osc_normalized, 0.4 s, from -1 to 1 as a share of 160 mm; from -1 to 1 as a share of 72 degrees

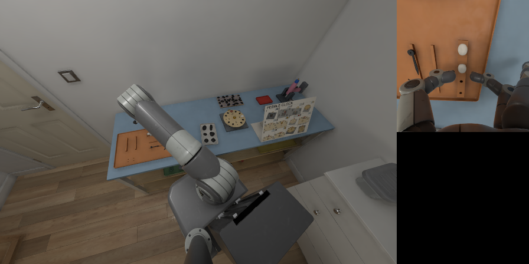R 699 84 54, 0 0 -100, 93 -36 0, 28, tips 0 -27 158, 30 124 157, 0 25 161, -30 124 157. Base. Head -34 57. Camera -2 117 939, 46 -31 -83, -56 -83 0

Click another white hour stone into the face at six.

[-0.012, -0.009, -0.132, 0.000, 0.001, 0.004, 0.63, 0.000, 0.000, 0.000, 0.000, 0.000, 0.000, 0.000, 0.000, 0.000, 0.000, 0.000, 0.000, 0.000, 0.000, 0.000, 0.000, 0.000]
